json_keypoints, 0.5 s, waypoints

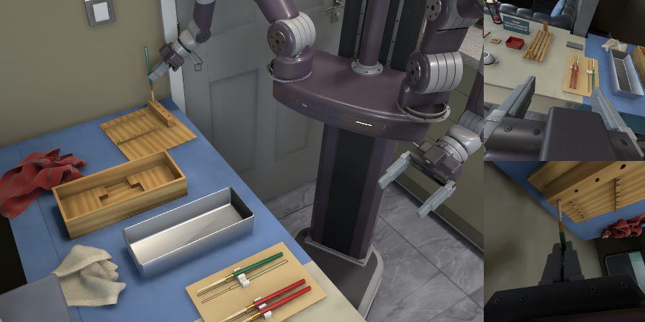R 79 -684 148, 54 -55 -64, 71 70 0, 8. L 381 230 277, 79 -40 -47, -44 -90 2, 94. Base. Camera 1156 295 971, -66 -38 -65, -50 86 0
{"right": {"points": [15.0, -618.4, 224.8, 69.5, -693.7, 147.6, 89.3, -674.3, 147.6]}, "left": {"points": [286.5, 277.8, 332.9, 356.4, 179.2, 277.8, 406.4, 281.6, 275.8]}, "base": [0.0, 0.0, 0.000]}

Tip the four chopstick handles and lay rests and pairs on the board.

{"right": {"points": [18.2, -617.1, 223.4, 75.1, -689.5, 145.9, 89.4, -675.5, 145.9]}, "left": {"points": [286.5, 277.7, 332.9, 356.4, 179.1, 277.9, 406.3, 281.5, 275.8]}}
